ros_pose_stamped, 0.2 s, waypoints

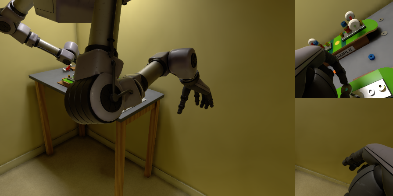R 306 -329 1006, 0 0 -100, 100 0 0, 96, tips 15 -12 123, 26 105 124, 5 106 125, -16 106 122, -40 102 103. L 241 466 878, 0 0 -100, -89 -45 0, 7, tips 15 -29 108, 22 -58 110, 5 -45 64, -12 -42 57, -28 -39 52. Base. Camera -270 -727 1348, 60 68 -43, 77 -63 8
right_pose: {position: {x: 0.3064, y: -0.3292, z: 1.0059}, orientation: {x: 0.707, y: 0.707, z: 0.000, w: 0.000}}
right_gripper: {position: 0.0960}
right_thumb: {thumb_x: 0.0150, thumb_y: -0.0120, thumb_z: 0.1231}
right_index: {index_x: 0.0259, index_y: 0.1054, index_z: 0.1244}
right_middle: {middle_x: 0.0050, middle_y: 0.1063, middle_z: 0.1253}
right_ring: {ring_x: -0.0161, ring_y: 0.1062, ring_z: 0.1217}
right_little: {little_x: -0.0397, little_y: 0.1020, little_z: 0.1032}
left_pose: {position: {x: 0.2406, y: 0.4658, z: 0.8780}, orientation: {x: -0.850, y: 0.526, z: 0.001, w: 0.001}}
left_gripper: {position: 0.0071}
left_thumb: {thumb_x: 0.0154, thumb_y: -0.0291, thumb_z: 0.1080}
left_index: {index_x: 0.0218, index_y: -0.0576, index_z: 0.1098}
left_middle: {middle_x: 0.0050, middle_y: -0.0449, middle_z: 0.0644}
left_ring: {ring_x: -0.0117, ring_y: -0.0422, ring_z: 0.0571}
left_little: {little_x: -0.0275, little_y: -0.0393, little_z: 0.0524}
base: {forward: 0.0000, left: 0.0000, turn_left: 0.000}

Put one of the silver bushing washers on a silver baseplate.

right_pose: {position: {x: 0.3064, y: -0.3293, z: 1.0059}, orientation: {x: 0.707, y: 0.707, z: 0.000, w: 0.000}}
left_pose: {position: {x: 0.2406, y: 0.4659, z: 0.8727}, orientation: {x: -0.850, y: 0.526, z: 0.001, w: 0.001}}
left_gripper: {position: 0.0000}
left_thumb: {thumb_x: 0.0164, thumb_y: -0.0342, thumb_z: 0.1062}
left_index: {index_x: 0.0218, index_y: -0.0533, index_z: 0.1077}
left_middle: {middle_x: 0.0050, middle_y: -0.0449, middle_z: 0.0643}
left_ring: {ring_x: -0.0115, ring_y: -0.0414, ring_z: 0.0575}
left_little: {little_x: -0.0271, little_y: -0.0385, little_z: 0.0530}
base: {forward: 0.0000, left: -0.0001, turn_left: 0.000}
